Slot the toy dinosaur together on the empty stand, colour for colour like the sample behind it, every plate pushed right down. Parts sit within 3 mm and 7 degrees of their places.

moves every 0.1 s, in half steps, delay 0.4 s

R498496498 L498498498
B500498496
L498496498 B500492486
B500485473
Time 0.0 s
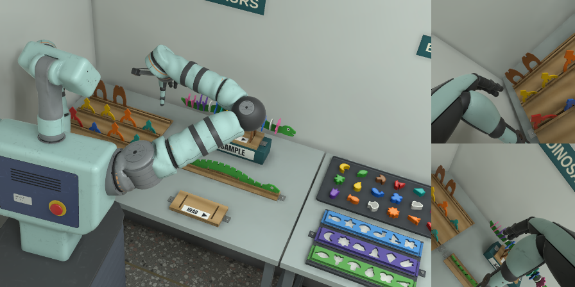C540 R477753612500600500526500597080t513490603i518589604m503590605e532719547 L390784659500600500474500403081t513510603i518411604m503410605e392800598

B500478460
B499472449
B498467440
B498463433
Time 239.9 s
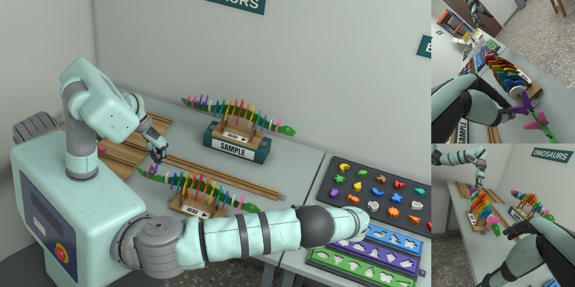C540 R569790514455589502471483594080t513490603i518589604m503590605e559712448 L472801589505600498408506538000t513466604i514454606m506463556e393789566

L498504498
hold
hold
hold
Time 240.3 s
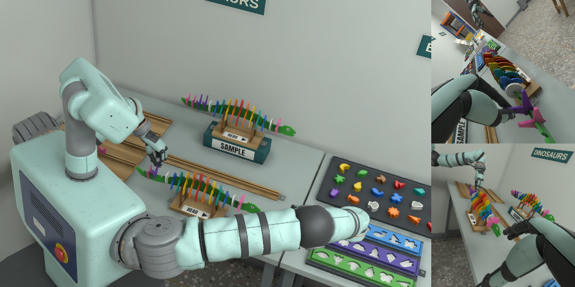C540 R569790514455589502471483594080t513490603i518589604m503590605e559712448 L472805589507600497407507537000t513466604i514454606m506463556e393790564

hold
hold
L500500498500498502500
L502504498501496504500
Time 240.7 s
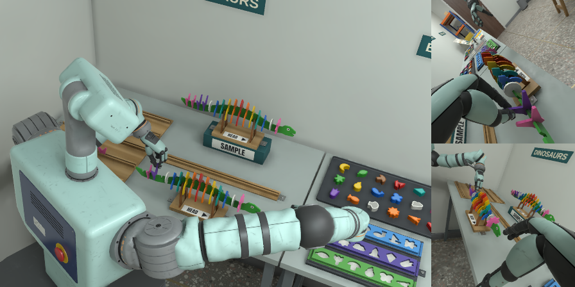C540 R569790514455589502471483594080t513490603i518589604m503590605e559712448 L472806589507600497407507537000t513467605i514454606m506463556e393791563

hold
L500500498
hold
hold
L498498498
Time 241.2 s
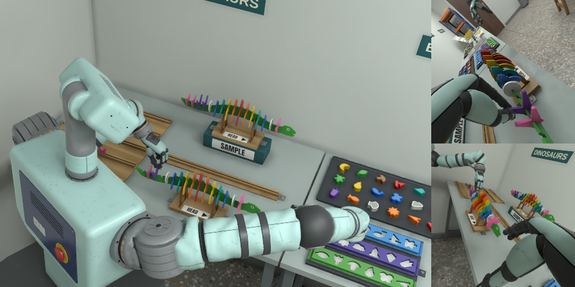C540 R569790514455589502471483594080t513490603i518589604m503590605e559712448 L472807589505600498407506535000t513467605i514454606m506463556e393791563

hold
hold
Lt501496499i500504499
Lt500499500i500501500
Lt500501500i500499500
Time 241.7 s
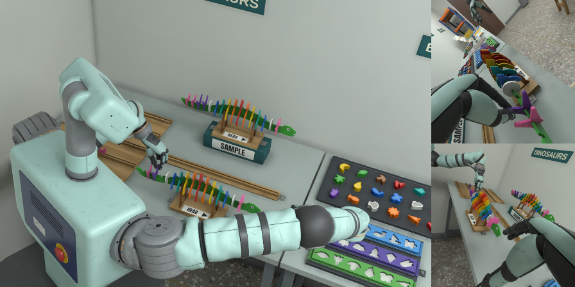C540 R569790514455589502471483594080t513490603i518589604m503590605e559712448 L472807589505600498407506535000t513467605i514454606m506463556e393791563

Lt500501500i500499500
Lt500502500i500498500
Lt500503500i500497500
Lt500504500i500496500
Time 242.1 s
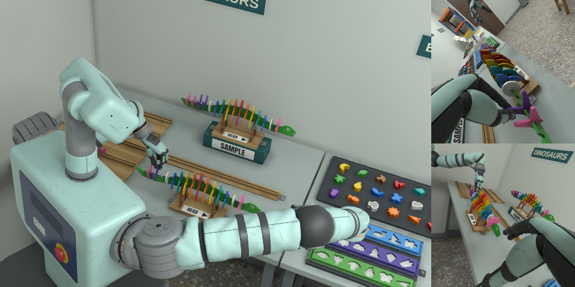C540 R569790514455589502471483594080t513490603i518589604m503590605e559712448 L472807589505600498407506535000t513467605i514453606m506463556e393791563

Lm500500502
Li499499500m500501503
Lm500501504
L498494498m500500504
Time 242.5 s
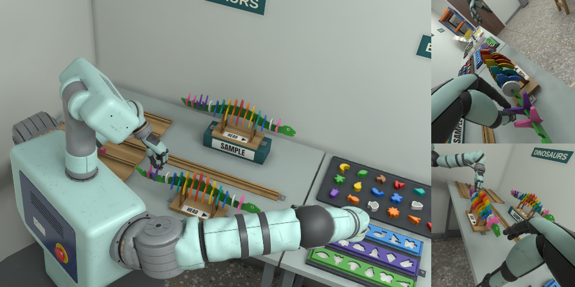C540 R569790514455589502471483594080t513490603i518589604m503590605e559712448 L472807589505600498407506535000t513470605i514451606m506463556e393791563

L498482498m500501503e507498507
L498470500m499500502e506492513
L496466501500498500500e500488518
L492468503500496500500t500501500i500499500
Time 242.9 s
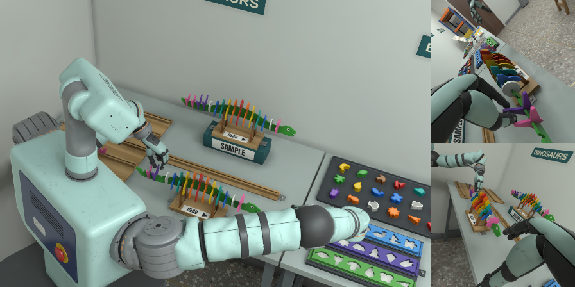C540 R569790514455589502471483594080t513490603i518589604m503590605e559712448 L472807589505600498407506535003t513472605i513449606m506464559e393791563

L479480511500488500500t500502500i500497500
L464490521498480500500
L450500531498472500500
L440504536500466502500e462506475
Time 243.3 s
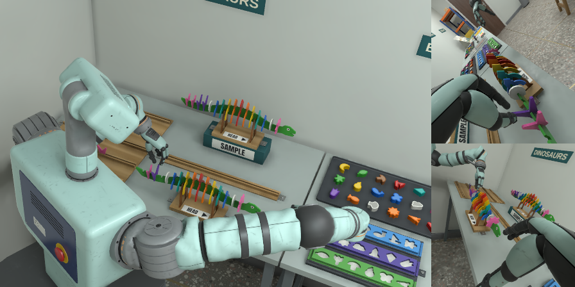C540 R569790514455589502471483594080t513490603i518589604m503590605e559712448 L471801589505600498406505534003t513472605i513450606m505464562e393789565

L437506539500464502500e464508471
L437508539500462502500e466506472
L437508539500462502500e468506472
L437508539500462502500e472504473
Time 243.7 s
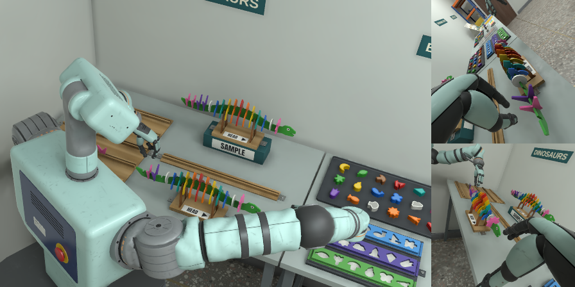C540 R569790514455589502471483594080t513490603i518589604m503590605e559712448 L463800595505600498402505517006t512474605i513447606m505464562e386789565

L437510539500462502500e476504473
L437510539500462502500e478504475
L437510539500462502500e483504478
L437510539500464502500e487504480
